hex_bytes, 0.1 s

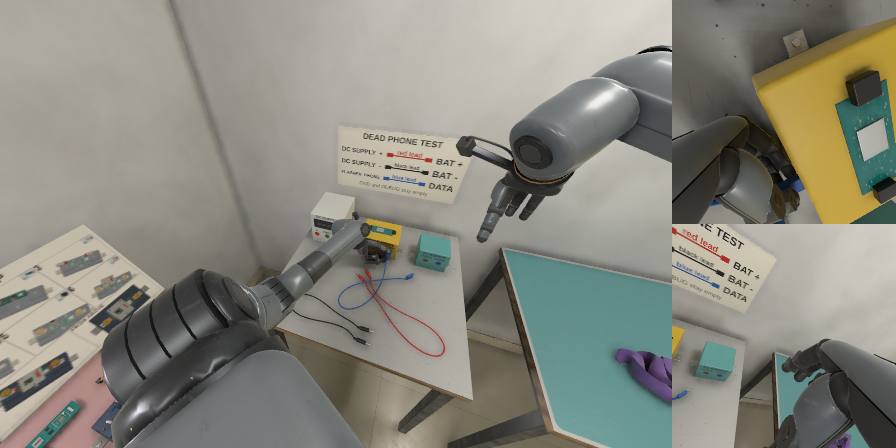R 305 275 331, 0 100 0, 72 0 69, 96, tips 17 -13 122, 29 106 123, 6 107 125, -18 107 121. L 195 653 583, 97 23 -4, 22 -97 -10, 10, tips 16 -33 123, 25 -61 125, 6 -59 125, -14 -43 57. Base. Head 46 41. Camera 699, 0 65 76, 100 0 0

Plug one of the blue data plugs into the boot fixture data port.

8008008008008008000008008008008008008008008008008008008008037FF7F886B7FB81AD87800800800800800800800800800800800800800800800800800
